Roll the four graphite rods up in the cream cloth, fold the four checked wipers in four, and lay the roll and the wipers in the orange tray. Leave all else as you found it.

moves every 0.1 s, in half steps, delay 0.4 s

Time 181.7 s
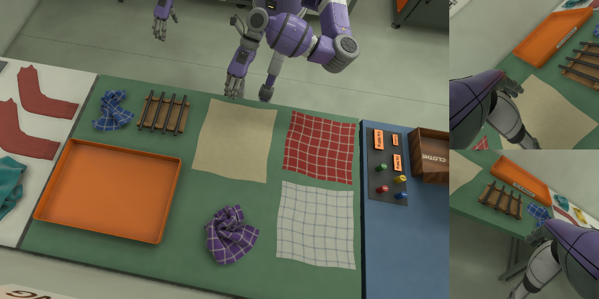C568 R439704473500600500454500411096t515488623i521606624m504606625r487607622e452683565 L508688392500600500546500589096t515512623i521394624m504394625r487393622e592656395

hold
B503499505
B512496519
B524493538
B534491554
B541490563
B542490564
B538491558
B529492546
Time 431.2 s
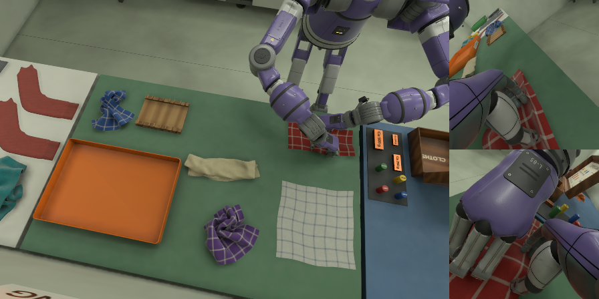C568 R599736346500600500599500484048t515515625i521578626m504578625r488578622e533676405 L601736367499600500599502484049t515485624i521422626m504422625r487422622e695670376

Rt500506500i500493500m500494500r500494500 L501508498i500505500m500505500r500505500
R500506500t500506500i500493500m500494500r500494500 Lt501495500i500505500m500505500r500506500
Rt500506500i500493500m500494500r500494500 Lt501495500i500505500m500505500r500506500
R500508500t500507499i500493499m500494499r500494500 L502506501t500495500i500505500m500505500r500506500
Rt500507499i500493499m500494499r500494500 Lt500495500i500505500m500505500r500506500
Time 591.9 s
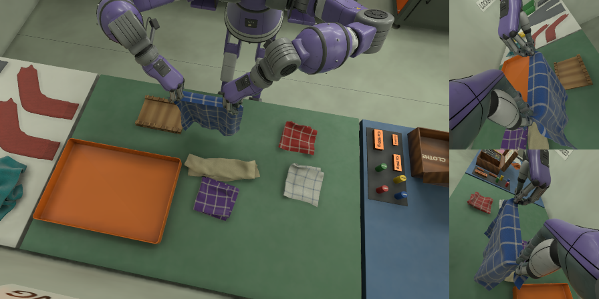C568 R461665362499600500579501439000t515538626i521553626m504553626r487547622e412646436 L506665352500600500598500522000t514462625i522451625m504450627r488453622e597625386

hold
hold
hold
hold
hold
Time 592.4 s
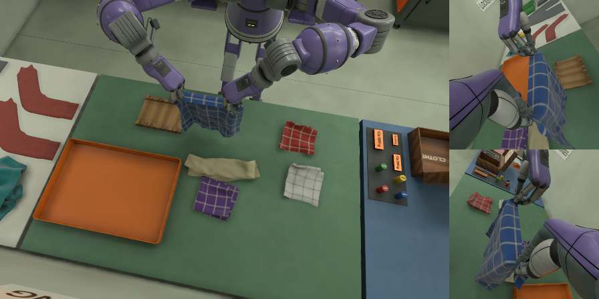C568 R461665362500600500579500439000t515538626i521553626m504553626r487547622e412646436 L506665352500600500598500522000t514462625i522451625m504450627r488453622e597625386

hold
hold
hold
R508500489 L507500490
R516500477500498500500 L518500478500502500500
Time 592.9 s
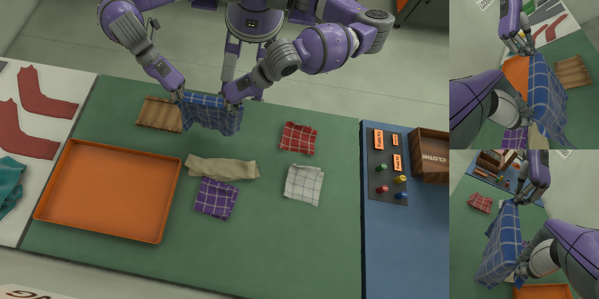C568 R461665362499600500579500439000t515538626i521553626m504553626r487547622e412646436 L506665352500600500598500522000t514462625i522451625m504450627r488453622e597625386

R527502465500496500500 L528502466
R535502456500494500500 L534502458500502500500
R543504452500492500500 L541504455500504500500
R547504450500492500500 L546506454500506500500
R545508456500492500500 L546506459
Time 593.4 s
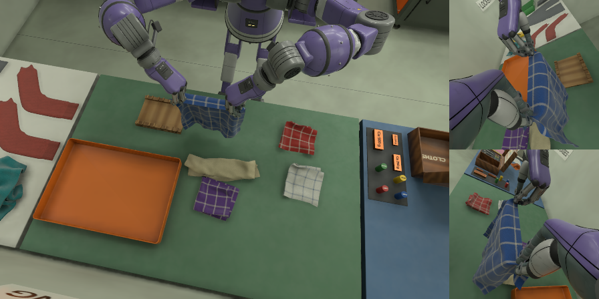C568 R465665357500600500581500441000t515538626i521553626m504553626r487547622e415646431 L510665347500600500598500521000t514462625i522451625m504450626r488453622e598627386

R542508464497492500500 L540508467501504498500e506510499
R536512474497492500500 L533510474498506499500e508504503
R528512481498494499500 L527512482498506499500e506510499
R519514487500494500500 L521514488500506500500e506512499
R515514493500494500500 L513514495500506500500
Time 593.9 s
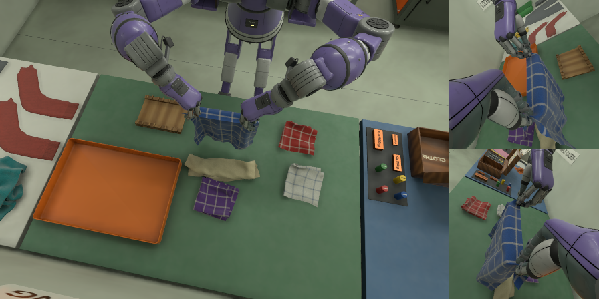C568 R476667346500600500585500447000t515538626i521553626m504553626r487547622e426646419 L521666337500600500599500517000t514462625i522451625m504450626r488453622e600631385

R509524504500494500500 L509524504
R505532513498494499500 L504534515501506498500
R503536527498494499500 L504538525500506500500
R505538535500494500500 L506538533500506500500
R509532540500494500500e476516524 L509532540500506500500
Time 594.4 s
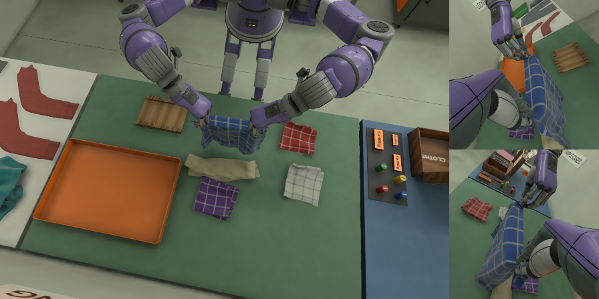C568 R480671344500600500587500451000t515538626i521553626m504553626r487547622e429647415 L525671335500600500599500512000t514462625i522451625m504450626r488453622e602634385

R509526543500492500500e476510524 L508524545500506500500
R508520547501492498500 L510520548500506500500
R509520550503494500500 L510520548500508500500e530504516
R509518550500494500500 L510518548502508501500
R508520547500494500500 L508520547502506501500
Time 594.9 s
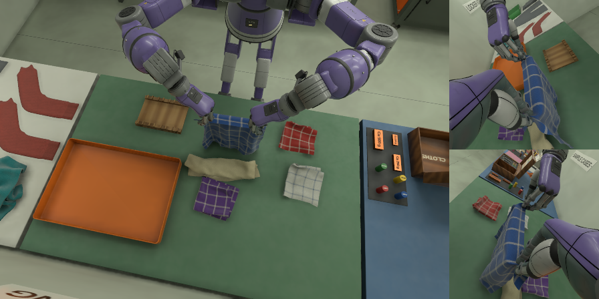C568 R482679352500600499590500457000t515538626i521553626m504553626r487547622e423652421 L527679344500600500600500507000t514462625i522451625m504450626r488453622e609637387

R510522546501494498500 L508522547501506498500
R510522546503494500500 L510522546501506498500
R510524546502494501500 L510522546500506500500
R510524546500494500500 L510524546500506500500
R508524545500494500500 L508524545500506500500e522502513
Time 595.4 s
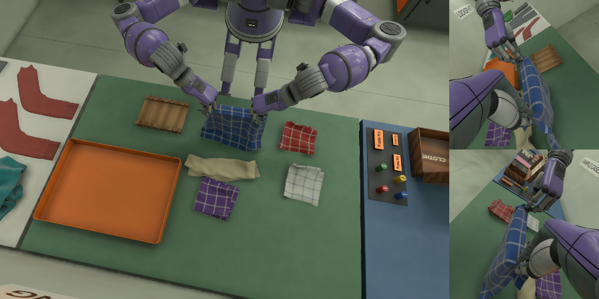C568 R485685366500600500592500462000t515538626i521553626m504552626r487547622e418656428 L530685358500600499600500500000t514462625i522451625m504450626r488453622e617639392

R508524545501494498500 L508526545502506501500
R508526545501494498500e486504524 L509526543
R507526542500496500500 L509528543501504498500
R507528542500496500500 L509526543501504498500
R507528542502496501500 L507526542500504500500
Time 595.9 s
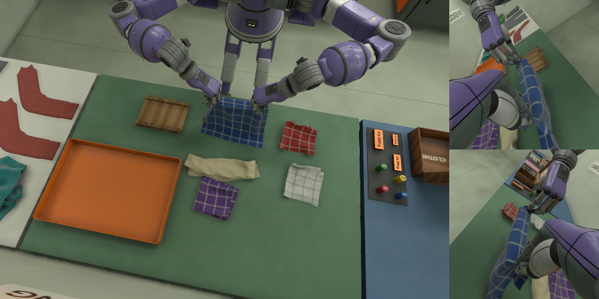C568 R487691378500600500594500467000t515538626i521553626m504552626r487547622e414659434 L532691369500600500600500495000t514462625i522451625m504450626r488453622e623641395

R506526536 L508526537500504500500
R507522529500498500500 L507522529
R504516522 L505518521
R501512516500498500500 L502512514
R501506508 L501506508
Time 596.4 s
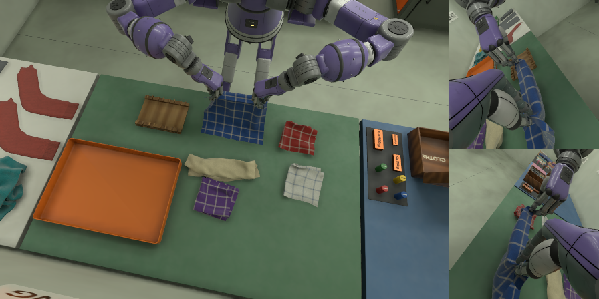C568 R489698387500600500595500470000t515538626i521553626m504552626r487547622e410661440 L534697379500600499600500492000t514462625i522451625m504450626r488453622e627644399

L500502503502502501500
hold
L500500500500500500500
hold
hold
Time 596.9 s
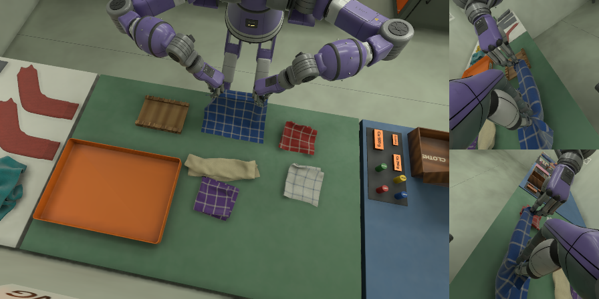C568 R489700391500600500596500471000t515538626i521553626m504552626r487547622e410662442 L535700382500600500600500491000t514462625i522451625m504450626r488453622e628646400

hold
R500506500 L501506498
R500514500 L501514498
R501522498 L503522500
R501528498 L503528500e498504499
R503532500 L503530500
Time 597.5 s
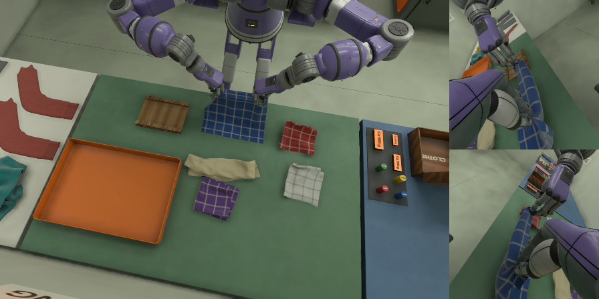C568 R489700391500600500596500471000t515538626i521553626m504552626r487547622e410662442 L535700382500600500600500491000t514462625i522451625m504450626r488453622e628646400

R503534500 L502532497
R501530491 L501530491
R500524483 L501524484
R498518472 L498518472
R496518463 L496518463
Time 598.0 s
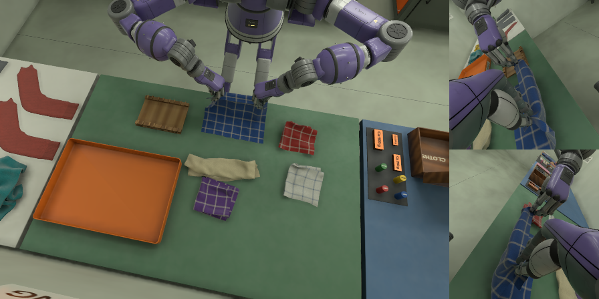C568 R490708391500600500596500471000t515538626i521553626m504552626r487547622e410665443 L535708382500600500600500491000t514462625i522451625m504450626r488453622e628648400

R494518459 L494518459
R495518462e511504481 L495518462
R496520468e511504484 L497520466
R496522471e509506487 L497522469
R495526472 L496526471
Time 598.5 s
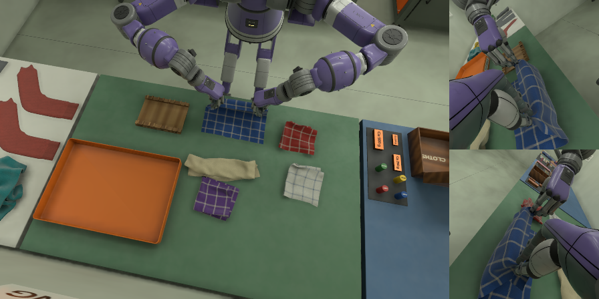C568 R489713383500600500596500471000t515538626i521553626m504552626r487547622e413668439 L534713375500600500600500491000t514462625i522451625m504450626r488453622e625651397

R497528473500500500500 L495528472
R497528476 L497528473
R496530478 L498530474
R495532479 L497532476e485508490
R498532482 L498532479
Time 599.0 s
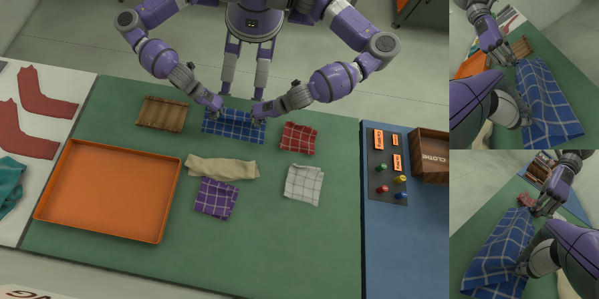C568 R488719376500600500596500471000t515538626i521553626m504552626r487547622e416670435 L533719367500600500600500491000t514462625i522451625m504450626r488453622e621654394

R497534483 L497534481
R497534483 L497534483
R499532487 L499530487
R498526489 L498526489
R497520493 L499520492
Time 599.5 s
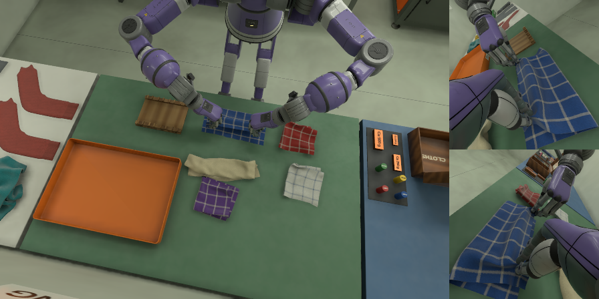C568 R488727371500600500596500471000t515538626i521553626m504552626r487547622e419674432 L533727361500600500600500491000t514462625i522451625m504450626r488453622e617658391

R498514496 L499514494
hold
hold
R500500500
hold
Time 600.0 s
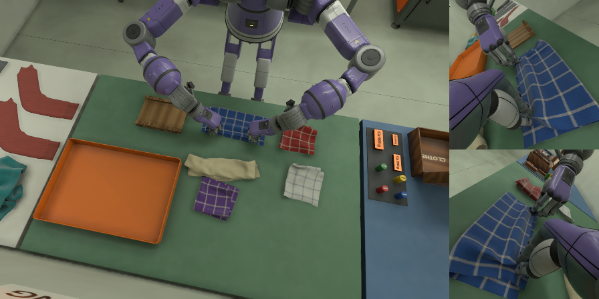C568 R487734368500600500596500471000t515538626i521553626m504552626r487547622e421677431 L532733358500600500600500491000t514462625i522451625m504450626r488453622e615661390

Ri500492497m500496498 Lt502487496
R497500500t500507498i500498499m500501499r500506500 L503502500t502494498i499500500m500498499r499494501
R496502499t500494499i500509500m500512500r499516501 L504502498t501506499i500488501m500489499r499484501
R494502501t499485499i500516500m500518500r498525502 L505502496t501515499i499481501m500484500r499477500
R494502501t499482499i500517499m500515499r500517500 L505502496t501517499i500480499m500481500r500483499
R494502501t500488499i500511499m500509499r502510498 L505502496i500487499m500488500r501490499
R494502498t500495500i500504499r502503498 L505502496t500504500i500495499
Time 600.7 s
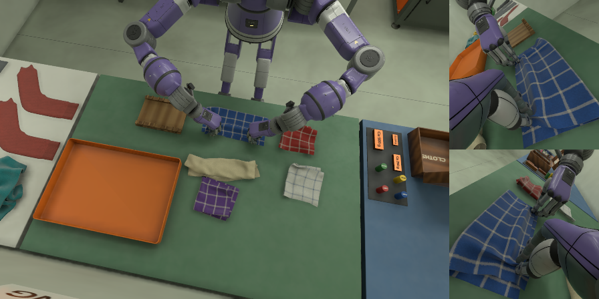C568 R487734368500600500596500471001t516539625i521556626m504555626r487553622e421677431 L533734358500600500600500491000t514462625i521448626m504447626r487447623e615662390

R494502498 L505502496
R494502501 L505502496
R494502501 L505502496
R494502501 L505502496
R494502501 L505502496
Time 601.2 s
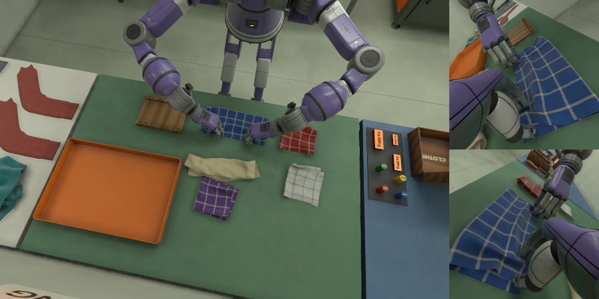C568 R485735368500600500596500471035t515522625i521571625m504572625r488572621e420677432 L534735357500600500600500491034t515478624i521429625m504429626r488428622e615662390

R496502499 L505502496
hold
hold
R499500502
hold
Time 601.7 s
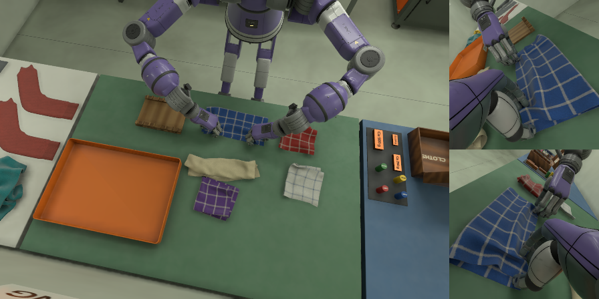C568 R484735368500600500596500471035t515522625i521571625m504572625r488572621e420677433 L535735356500600500600500491034t515478624i521429625m504429626r488428622e615663391

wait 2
R500488500t500495500i500505500m500505500r500505500 L502488501t500506500i500494500m500495500r500494500
R500474500t500493500i500507500m500507500r500507500 L500474503500502500500t500508500i500492500m500493500r500492500
R500460500500498500500e495476497 L502460504i500494500
R501456498500496500500r500503500 L500456510500504500500m500497500
R507458500500494500500 L499458529500506500500
R518466503500492500500 L496466551500508500500
R529470503500490500500 L491470572500510500500e521478512
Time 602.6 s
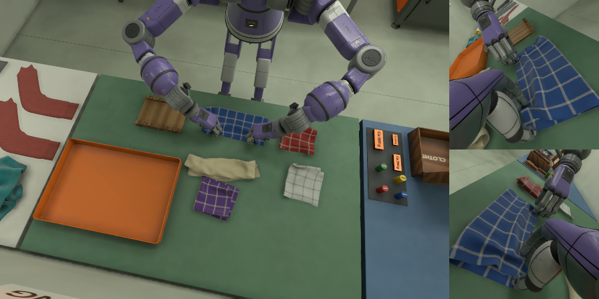C568 R484732368500600500596500471045t515517625i521577625m504577625r488577621e419675433 L535732356500600500600500491046t515483624i521423625m504423626r488422622e617660391

R538476502500488500500 L485476587500510500500e519476511
R544486499 L477486579502508501500
R550492498500494500500 L467492568503506500500
R555498495 L456500550
R559504492e532500469 L444504542
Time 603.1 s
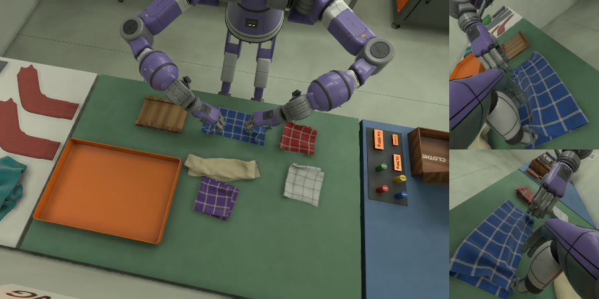C568 R489722368500600500598500479048t515515625i521578625m504579625r488579621e420672429 L534722370500600499599500483049t515485624i521422625m504422626r488421622e621655394

R559508492 L441508532
R553508491 L444510524
R543512494 L452510516
R532508493 L464506509499500502500
R517504497 L481504503
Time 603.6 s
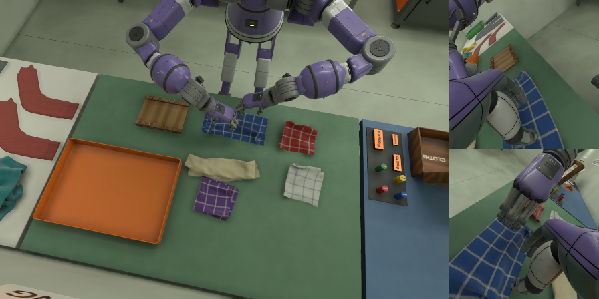C568 R503722367500600499598500481048t515515625i521578625m504579625r488579621e428673421 L522722384501600500598499481049t515485624i521422625m504421626r488421622e615654389

hold
hold
hold
R500508500 L500508500
R500516497 L500516500
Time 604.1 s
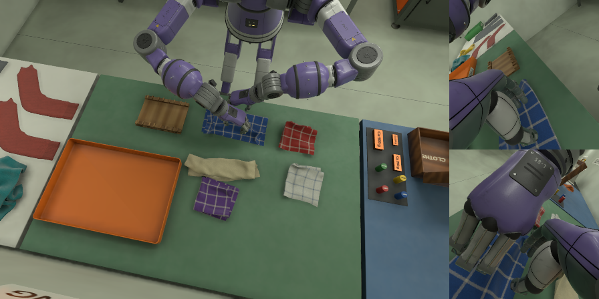C568 R510724366500600500598500481048t515515625i521578625m504579625r488579621e432674418 L514724386500600500598500481049t515485624i521422625m504421626r488421622e608655386

R500526497 L501526498
R498532496 L501532498e492510497
R500538497 L500536497
R500536497 L498536496
R500530497 L500530497
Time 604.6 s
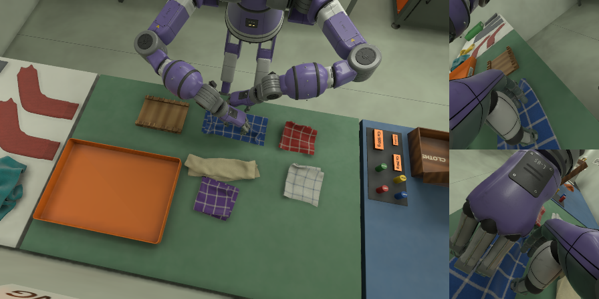C568 R510726365500600500598500481048t515515625i521578625m504579625r488579621e433676418 L514726386500600500598500481049t515485624i521422625m504421626r488421622e608657386

R500520497 L501520498
R501512498 L500510500
R500504500
hold
hold
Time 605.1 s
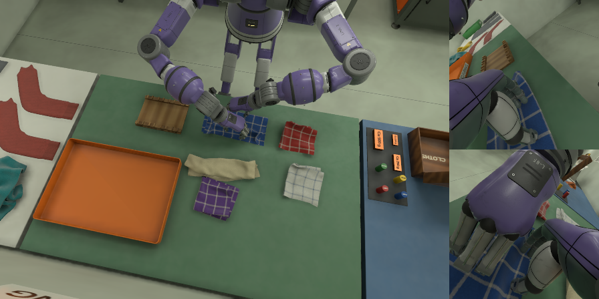C568 R510735364500600500598500481048t515515625i521578625m504579625r488579621e434680418 L514734385500600500598500481049t515485624i521422625m504421626r488421622e606660386

L500500500
R500502500 L500502500
R500506500 L500506500
R500508500 L500508500
R500508500 L500506500
R500506500 L500506500
R500508500 L500506500
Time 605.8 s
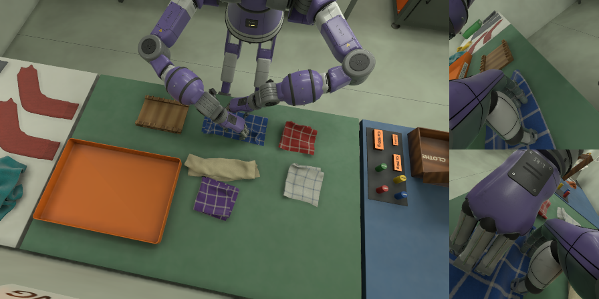C568 R510735364500600500598500481048t515515625i521578625m504579625r488579621e435680419 L514735385500600500598500481049t515485624i521422625m504421626r488421622e606661386

L500508500
R500508500 Lm500499500
Rm500501501
Lt500499500
Li500499500
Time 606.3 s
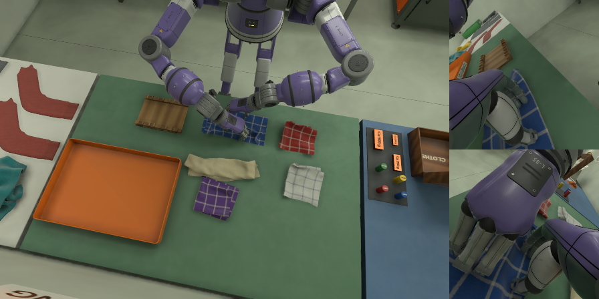C568 R510736364500600499598500481049t515515625i521578625m504578625r488579621e435681419 L514737385499600500598501481049t515486624i521422625m504422625r488421622e606662386

Ri499501501
Rm499502501
Li500498501m500498501
Rt500504500i500497500m500498501r500497500 Lt500496500i500502501m500502501r500503500
Rt500506499i500494499m500495500r500495500 Lt500495500i500505500m500504500r500505500
Rt500505500i500493500m500495500 Lt500495500i500505500m500505500r500505500
R497508500t500505500i500494500m500495500r500495500 Lt500495500i500506500m500505500r500505500
Rt500504500i500495500m500495500r500495500 Li500505500m500505500r500505500
Rt500504500i501493500m500495500r500495500 Lt500496500i500506500m500505500r500505500
Rt500505500i500494500m500495500r500495500 Lt500496500i500506500m500505500r500505500
